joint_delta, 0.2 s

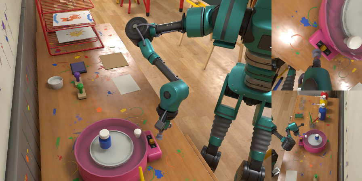R joints 61 77 -80 136 33 -70 -126, 351 -290 79, 28 -9 -96, 26 -95 17, 40. Torso joints 415. Camera 876 -131 730, -70 -34 -63, -43 90 0

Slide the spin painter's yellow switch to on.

R521499512475594501448500
